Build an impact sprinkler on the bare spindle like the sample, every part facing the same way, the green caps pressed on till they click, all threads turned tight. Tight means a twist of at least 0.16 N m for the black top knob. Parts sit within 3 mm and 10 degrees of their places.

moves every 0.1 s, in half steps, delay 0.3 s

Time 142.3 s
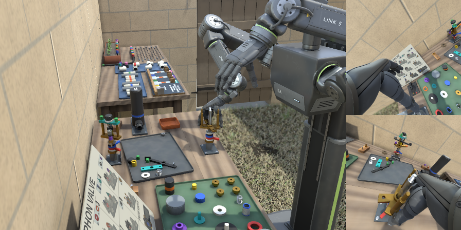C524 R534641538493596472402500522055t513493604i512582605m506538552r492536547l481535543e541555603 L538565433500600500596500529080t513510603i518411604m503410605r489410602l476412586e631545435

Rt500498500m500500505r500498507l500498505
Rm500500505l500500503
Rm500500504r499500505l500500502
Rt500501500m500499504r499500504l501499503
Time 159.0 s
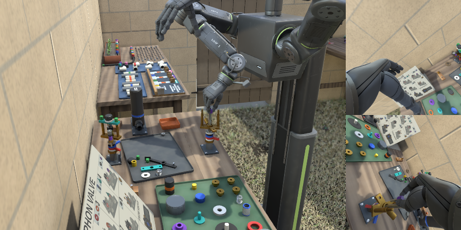C524 R535623532488598517416499445002t513529604i513550605m505537553r491536547l481535543e513534576 L503535447500600500596500529080t513510603i518411604m503410605r489410602l476412586e597515450

Rm500500502
Rl501499501
Rm500500502r500500501l500499501
R507502495
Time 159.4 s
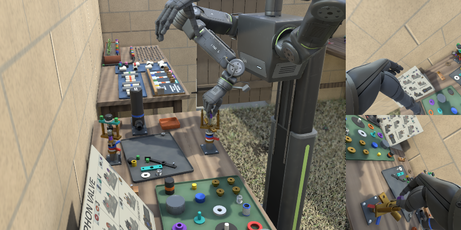C524 R534627532488598517418499443002t513529604i513550605m505537553r491536547l482535543e513538575 L503535447500600500596500529080t513510603i518411604m503410605r489410602l476412586e597515450

R512504488e511502482
R517506483500498502500e517502472
R518506481e517502472
R515506486498498502500e514504478
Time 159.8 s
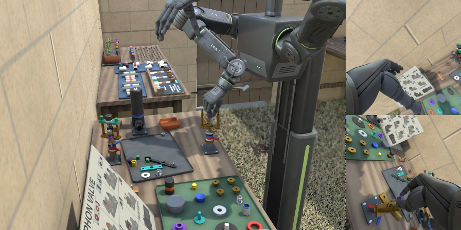C524 R535627531488598517418499443002t513529604i513550605m505537555r491536549l482534544e513538575 L503535447500600500596500529080t513510603i518411604m503410605r489410602l476412586e597515450

R510508491
R505508497
R502510500
R502510502
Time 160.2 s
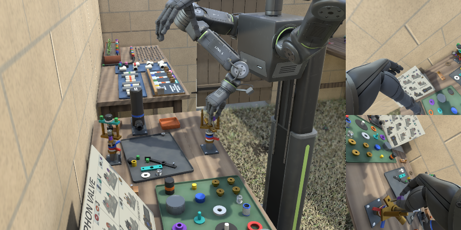C524 R537629528487598517418499443002t513529604i513550605m505537555r491536549l482534544e515538570 L503535447500600500596500529080t513510603i518411604m503410605r489410602l476412586e597515450

R502512502
R502514502
R502516502
R502518502
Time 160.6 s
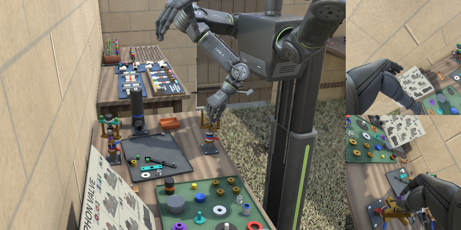C524 R537630527487598516418498443002t513529604i513550605m505537555r491536549l482534544e516540569 L503535447500600500596500529080t513510603i518411604m503410605r489410602l476412586e597515450

R502522502
R502524502
R501526504
R502522502
